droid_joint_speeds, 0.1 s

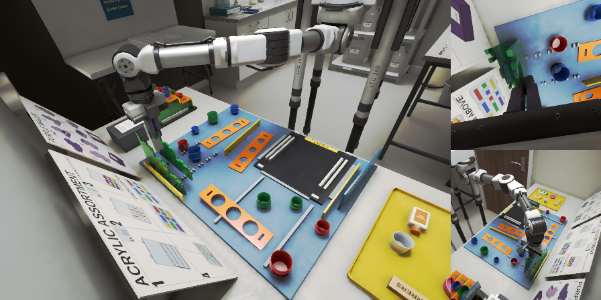R joints 4 101 98 44 -103 -92 -129, 859 -304 159, 0 0 -100, -99 15 0, 5. Torso joints 671. Base. Camera 1145 234 554, -56 -51 -66, -61 79 -9

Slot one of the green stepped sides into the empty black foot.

[-0.02, 0.06, -0.04, 0.01, -0.01, -0.07, 0.09, 1.00, 0.001, 0.000, 0.000, 0.00]
